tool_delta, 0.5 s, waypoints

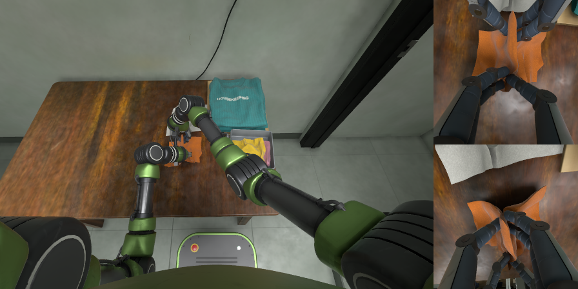R -157 788 480, 2 100 -3, 100 -2 2, 0, tips 0 -11 146, 12 5 148, -12 6 148. L -159 782 395, -4 89 44, 100 3 3, 0, tips 0 9 144, 12 -3 146, -12 -5 145. Base. Head 0 60. Camera 859, 0 87 50, 100 0 0

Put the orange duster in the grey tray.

R494519414500506500500t500519491i500484492m500485493 L536515423499505500500t500486494i500511495m500509496 B500500500 E501500
